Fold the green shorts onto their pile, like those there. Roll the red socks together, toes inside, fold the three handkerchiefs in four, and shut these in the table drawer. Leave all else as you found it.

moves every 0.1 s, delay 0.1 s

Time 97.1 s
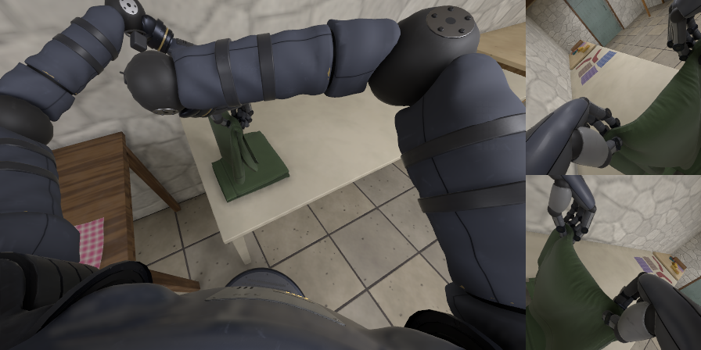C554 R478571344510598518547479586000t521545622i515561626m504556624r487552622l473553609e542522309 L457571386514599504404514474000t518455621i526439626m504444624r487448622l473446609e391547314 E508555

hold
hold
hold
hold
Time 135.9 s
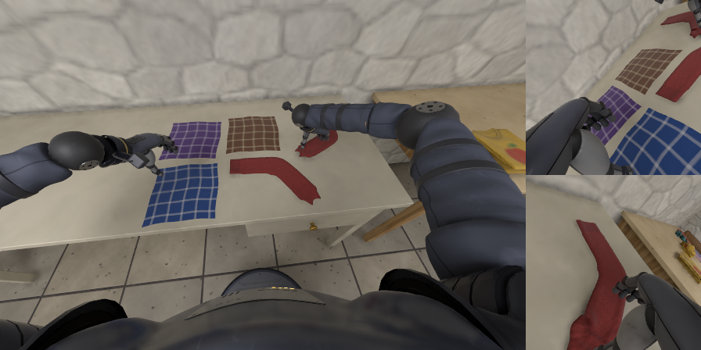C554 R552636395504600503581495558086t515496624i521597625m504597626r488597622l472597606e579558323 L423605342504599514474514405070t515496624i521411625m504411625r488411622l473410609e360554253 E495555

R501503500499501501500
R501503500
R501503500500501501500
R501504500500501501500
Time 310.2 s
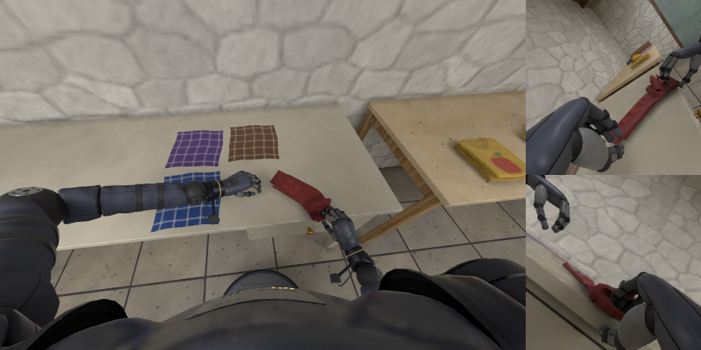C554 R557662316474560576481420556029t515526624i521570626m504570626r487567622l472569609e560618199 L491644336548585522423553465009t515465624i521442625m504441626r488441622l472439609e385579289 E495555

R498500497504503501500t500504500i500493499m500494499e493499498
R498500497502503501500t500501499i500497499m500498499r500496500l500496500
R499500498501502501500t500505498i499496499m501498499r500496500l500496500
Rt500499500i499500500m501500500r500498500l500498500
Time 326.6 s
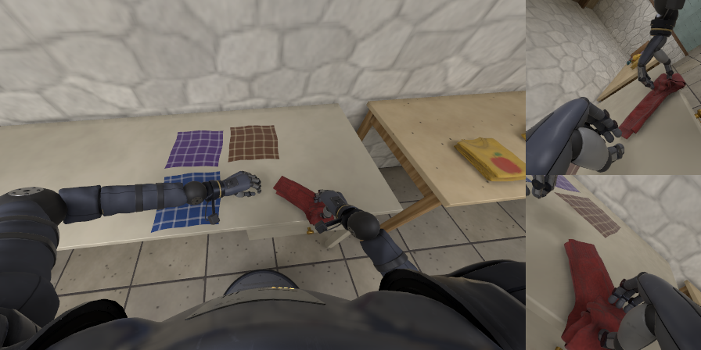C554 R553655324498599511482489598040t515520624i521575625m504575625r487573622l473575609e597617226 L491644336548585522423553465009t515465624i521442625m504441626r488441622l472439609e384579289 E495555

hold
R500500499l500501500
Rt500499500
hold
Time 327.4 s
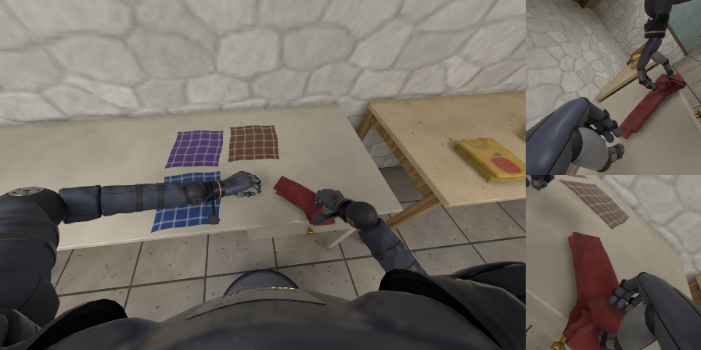C554 R553655324500600503482497598041t515519624i521574625m504575625r488572622l472574609e597617229 L491644336548585522423553465009t515465624i521442625m504441626r488441622l472439609e384579289 E495555

R500500498497500500500t501511498i500494499m500497499r500498500l500498500
R500500499t500510498i500494499m500496499r500497500l500497500
R500500499499500499500m500496500r500496500l500496500
R500499498t500504499i500497499m500496500
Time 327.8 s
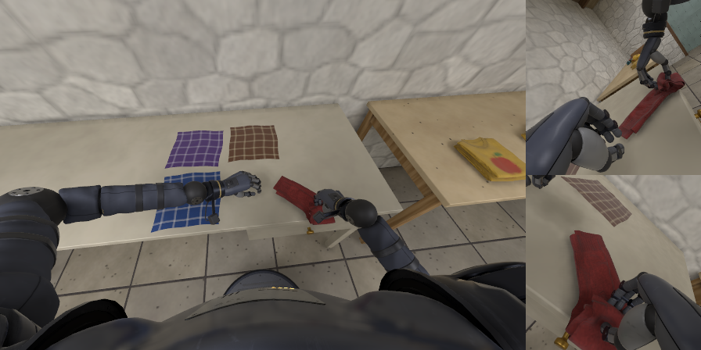C554 R553655323500600500482500598023t516531622i521567624m504571624r488568622l472570609e597617230 L491644336548585522423553465009t515465624i521442625m504441626r488441622l472439609e384579289 E495555

Rt500504500i500497500m500497500r500497500l500497500
R500499498i500497500m500497500
R500499498t500503500i500497500r500498500l500498500
R500499498t500504499i500496500m500497500r500497500l500497500
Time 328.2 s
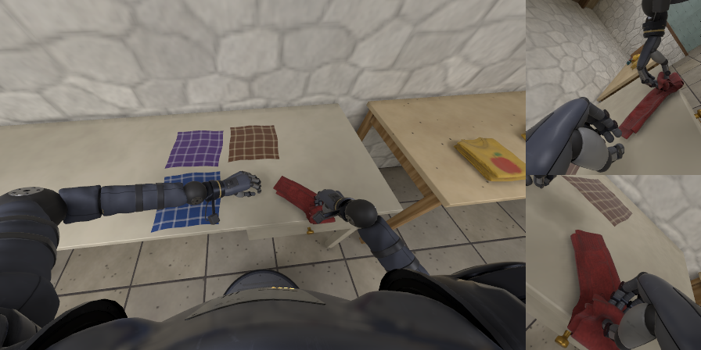C554 R553655322501600499482501598016t516535623i521564624m504567624r488565622l472567609e597617230 L491644336548585522423553465009t515465624i521442625m504441626r488441622l472439609e385579289 E495555

R500499499501500501500t500504499m500497500r500497500l500497500
R500499499t500504499i500497499m500497500r500497500l500497500
Rt500504499i500497499m500497500r500497500l500497500
Ri500497499
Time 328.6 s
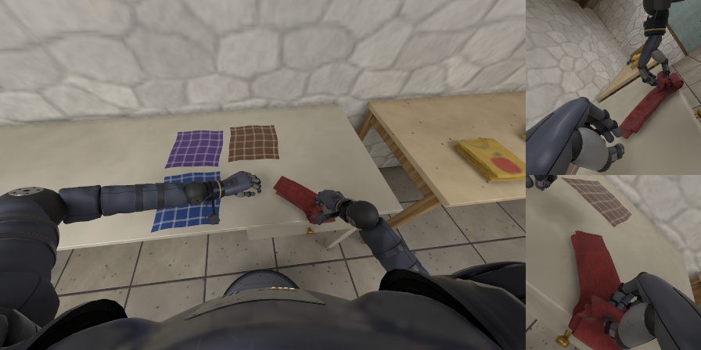C554 R553654322500600500482500598011t515537622i521561624m504564624r488561622l472563609e598617229 L491644336548585522423553465009t515465624i521442625m504441626r488441622l472439609e385579289 E495555

hold
Ri500497500m500499500r500499500l500499500
Rt501504499
Ri499497499r500499500
Rt501505499i499496499m500498500r500498500l500499500
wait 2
Rt501506499i500496499m500498499l501499500
Rr500499499
R500499500499500500500i500495499l500498500
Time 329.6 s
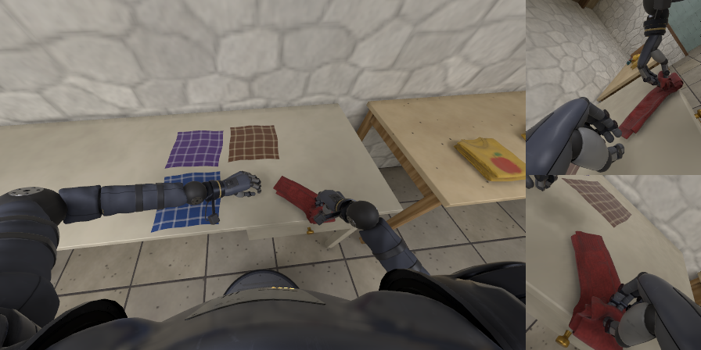C554 R553654322500600500482500598008t515538623i521560625m504561624r488558622l473560609e598617229 L491644336548585522423553465009t515465624i521442625m504441626r488441622l472439609e385579289 E495555

R500497500493499498500m500498500r500498500
R500494501487499497500t501506498
R500493501484498497500t501507498i500494499m500497500l500499500
R501494501483498496500m500497499
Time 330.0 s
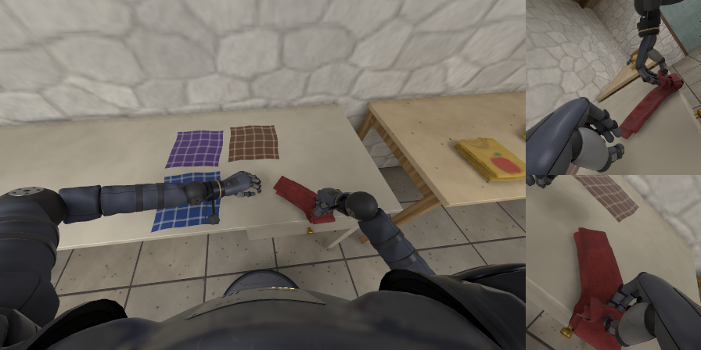C554 R553652321503599484481516597007t515538623i521559625m504560625r488556622l472558609e598618239 L491644336548585522423553465009t515465624i521442625m504441626r488441622l472439609e384579289 E495555

R500495501483498496500i500494498r500499500l500499500
R500496501483499497500t501508497m500497499r500498500l500499500
R499498500483499496500
R499498500484498496500
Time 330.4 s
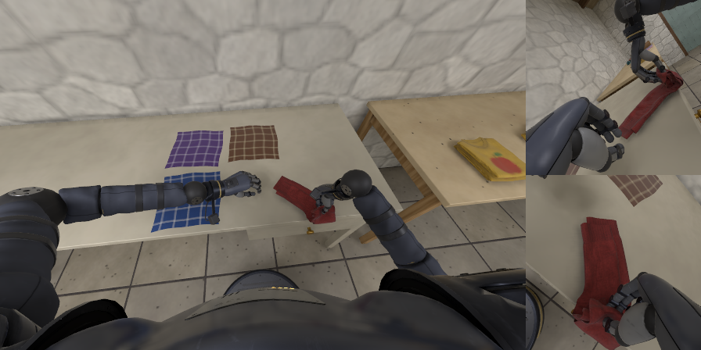C554 R553651320509591460480541589007t515537623i521558625m504559625r488554622l472557609e596619255 L491644336548585522423553465009t515465624i521442625m504441626r488441622l472439609e384579289 E495555

R499499501484498496500e496496532
R500500501484499496500e501492533
R500500501484499496500e502490532
R500500500485499496500e500490528
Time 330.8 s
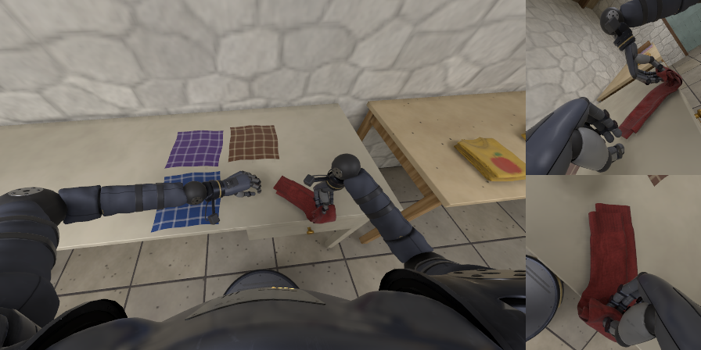C554 R553650320515578439481563576006t515537623i521558625m504559625r488554622l472557609e596616268 L491644336548585522423553465009t515465624i521442625m504441626r488441622l472439609e384579289 E495555

R500500500490499498500
hold
hold
hold
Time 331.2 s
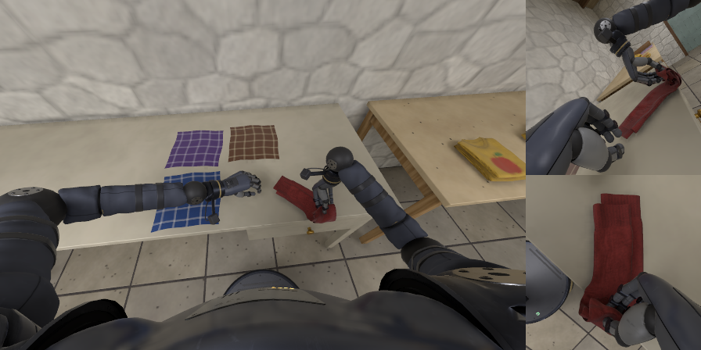C554 R553649320517572433482569570006t515537623i521558625m504559625r488554622l472557609e596614273 L491644336548585522423553465009t515465624i521442625m504441626r488441622l472439609e384579289 E495555

hold
R501501496502500500500e507497496
R502501492504500501500e514494491
R502503490505500501500e515494488
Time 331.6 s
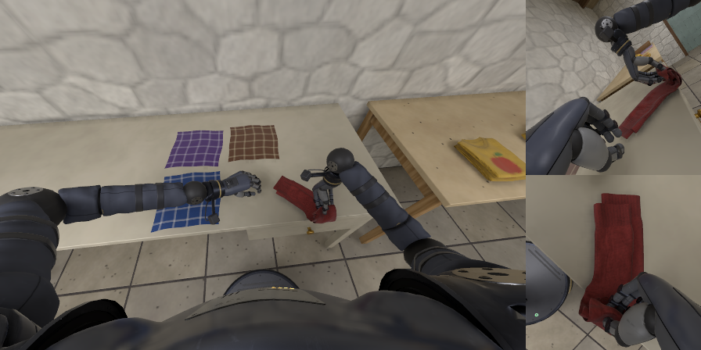C554 R553650318517574435482567572006t515537623i521558625m504559625r488554622l472557609e599613270 L491644336548585522423553465009t515465624i521442625m504441626r488441622l472439609e385579289 E495555

R501505491505500501500e513494488
R501507494504500501500e509497490
R500508498503500501500
R499507502502500501500
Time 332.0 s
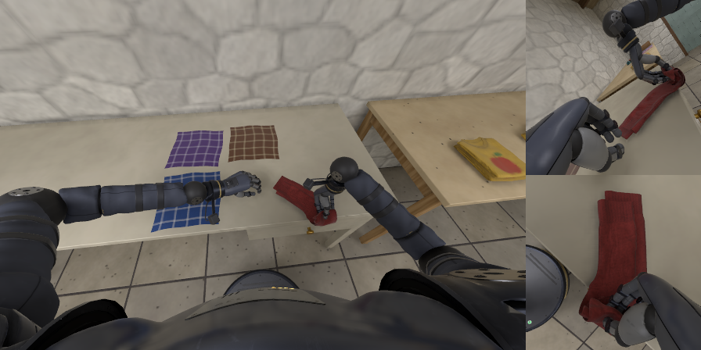C554 R554653316516578440481562576006t515537623i521558625m504559625r488554622l472557609e602612266 L491644336548585522423553465009t515465624i521442625m504441626r488441622l472439609e384579289 E495555

R499505505
R498503507500499500500
R497501509
R497500510500499500500
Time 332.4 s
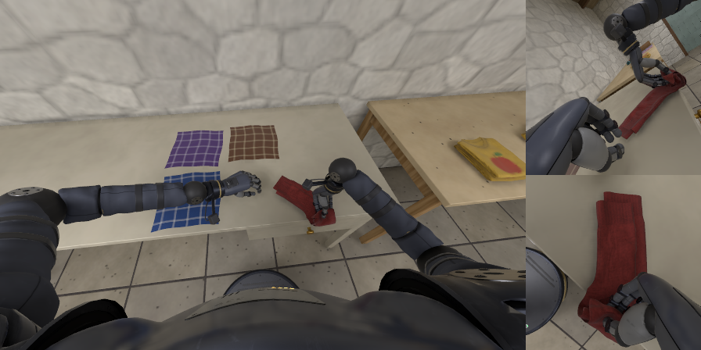C554 R553654319516579440480562576006t515537623i521558625m504559625r488554622l472557609e601612268 L491644336548585522423553465009t515465624i521442625m504441626r488441622l472439609e384579289 E495555

R498500510500499500500
R498500510501498500500
R498500509
R498500506
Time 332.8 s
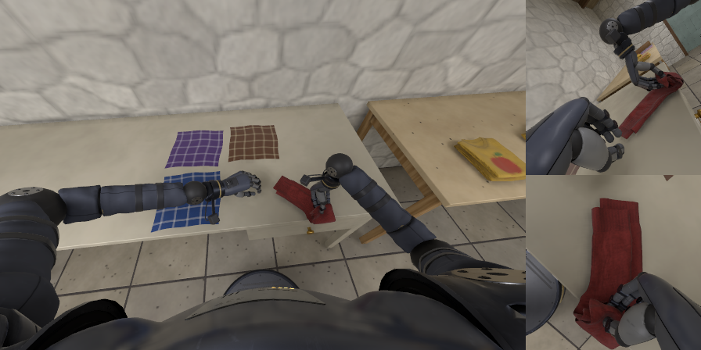C554 R552654323517579441478561576006t515537623i521558625m504559625r488554622l472557609e599612271 L491644336548585522423553465009t515465624i521442625m504441626r488441622l472439609e384579289 E495555

R499500502
hold
hold
hold
R500500499507500502500
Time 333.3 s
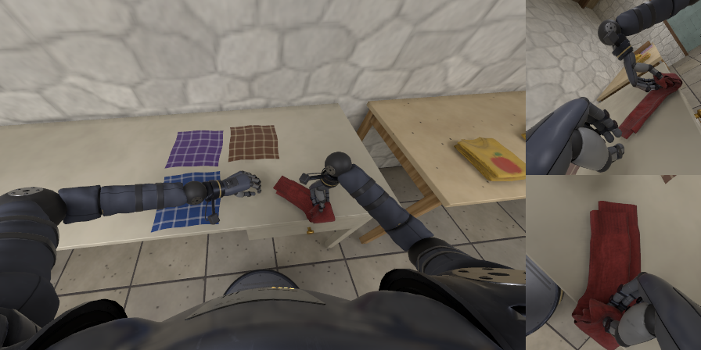C554 R552654323517579441478561576006t515537623i521558625m504559625r488554622l472557609e599612272 L491644336548585522423553465009t515465624i521442625m504441626r488441622l472439609e384579289 E495555

R501500498514500505500
R501499497517500505500
R501499497517500505500
R501499497517500505500
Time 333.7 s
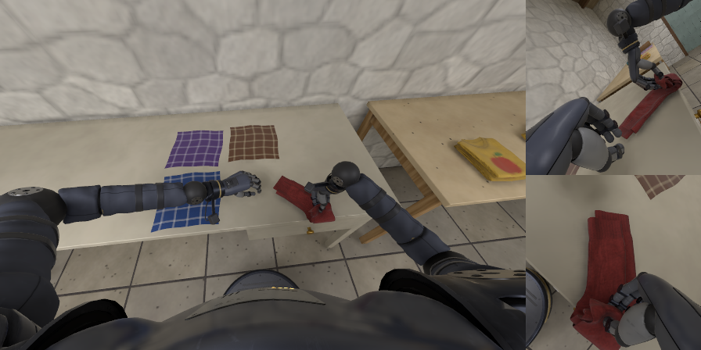C554 R552654324512591461474540588006t516538623i521559625m504559625r488554622l472557609e605611261 L491644336548585522423553465009t515465624i521442625m504441626r488441622l472439609e384579289 E495555

R501500497517500505500
R501500497517500505500
R501500497517500506500
R501500497517500506500
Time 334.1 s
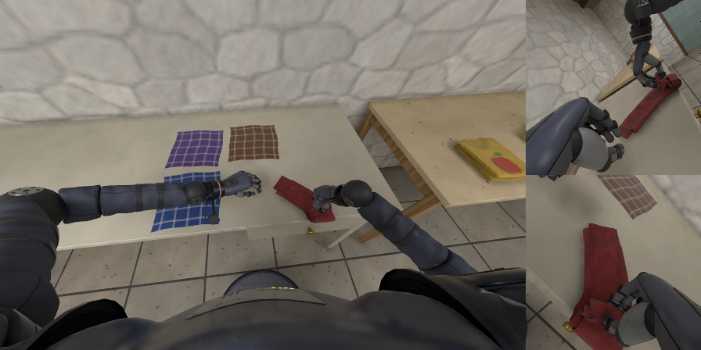C554 R552654323504599486472515595006t516538623i521559625m504559625r488554622l472557609e611608247 L491644336548585522423553465009t515465624i521442625m504441626r488441622l472439609e384579289 E495555

R501501497516500505500
R500501498517500505500
R500501498517500505500
R501501497515500504500
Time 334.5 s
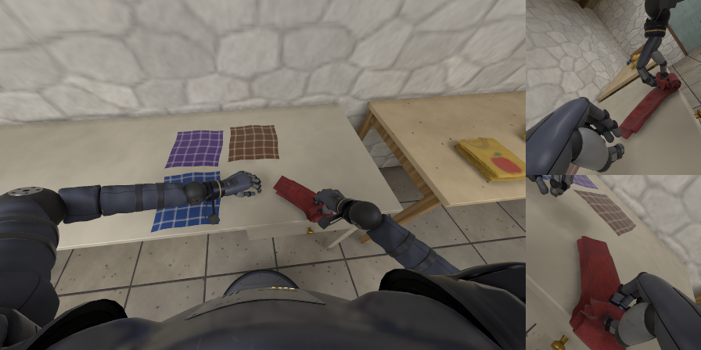C554 R552654323498600508472491596006t516539622i521559625m504559625r488554622l472557609e612606236 L491644336548585522423553465009t515465624i521442625m504441626r488441622l472439609e384579289 E495555

R501501497513500504500t500506499
R500501499510500503500t500505499m500498499
R501501500507501502500i499495498
R500500501505501502500t500502499i499496499m500499499r500502500l500501500
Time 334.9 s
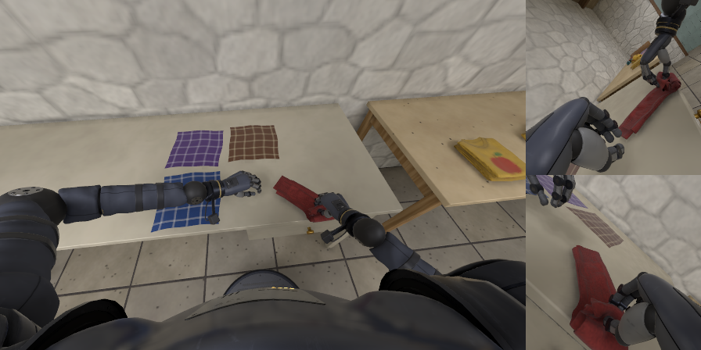C554 R552654323492596526473472592006t515539623i521560625m504559625r488554622l472557609e609606223 L491644336548585522423553465009t515465624i521442625m504441626r488441622l472439609e384579289 E495555

R499500502504500501500t500496501i500501500m500502500r500507500l500506500
R499500502t500491501i500504500m500505500r500510500l500507500
R500499503t500491501i500504500l500507500
R499499505t500490501i500507500m500505500r500507500l500508500
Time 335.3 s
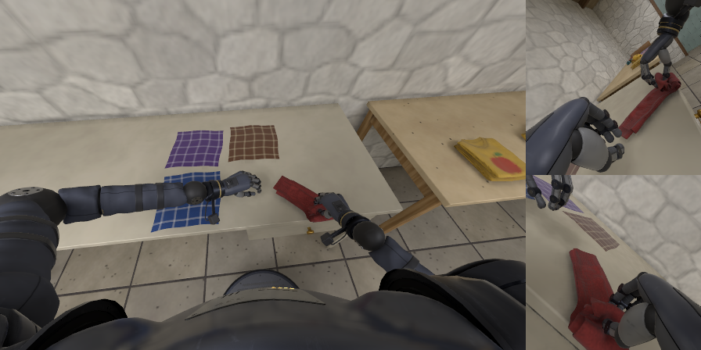C554 R552654324492595530473469591017t515532624i521563625m504564625r488563622l472564609e607606221 L491644336548585522423553465009t515465624i521442625m504441626r488441622l472439609e384579289 E495555

R498499505501500501500t500491501i500504500
R498499505503500501500t499490500i500504500m500505500r500505500l501506500
R499499505506500502500t499492500i500503500
R499499505510500503500t500491500i500504500m500505500r500505500l500505500
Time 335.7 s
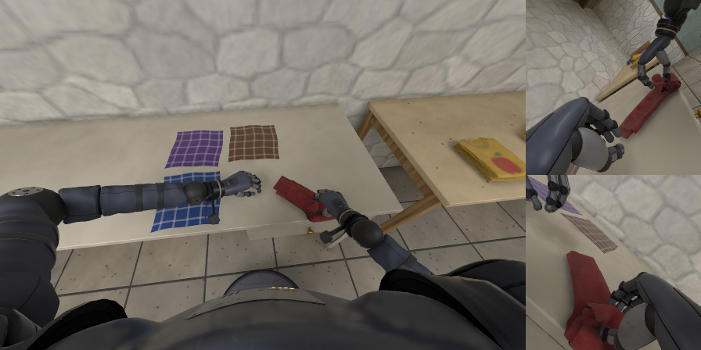C554 R551653326491594533474466590031t515523624i521568625m504568625r488569622l472571609e607607222 L491644336548585522423553465009t515465624i521442625m504441626r488441622l472439609e384579289 E495555

R499500505512500504500l500503500
R499501503508500502500
R499501501503500501500t500499500
Rt500501500
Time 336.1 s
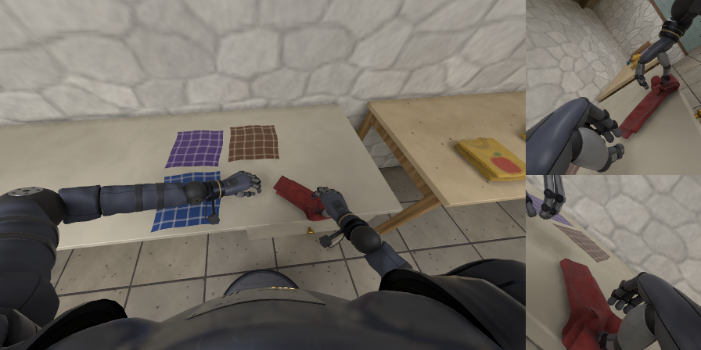C554 R550653328487588545475453585041t515516624i521572625m504572625r488573622l473574609e601610217 L491644336548585522423553465009t515465624i521442625m504441626r488441622l472439609e385579289 E495555

Rt500502500
Rt500503500
hold
Rt500503500
R500499500i500501500l500501500
R500492500t500501501
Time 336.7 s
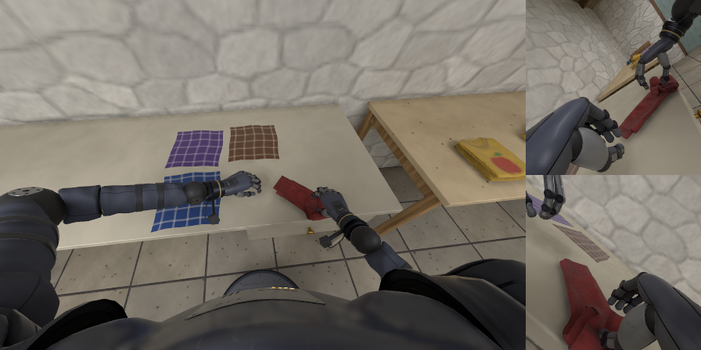C554 R550653328487588545475453585036t515521624i521572625m504572625r488573622l473574609e601610216 L491644336548585522423553465009t515465624i521442625m504441626r488441622l472439609e384579289 E495555

R501486498500501500500t500499501i500502500m500501500r500501500l500502500
R502485494500502500500i500501500
R502487490500503500500t500499500i500501500m500501500
R503491486500503500500
